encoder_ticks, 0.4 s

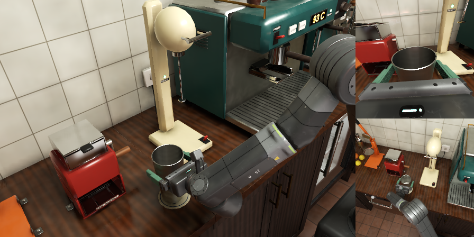R joints 31 41 85 80 -59 -54, 452 -473 132, 0 -98 -18, -100 0 0, 110. Torso joints 468. Camera 790 54 718, -49 -66 -57, -77 64 -8
2405,2511,3019,2953,1377,1435,110,468

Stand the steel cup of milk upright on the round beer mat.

2388,2498,3036,2962,1363,1437,110,468
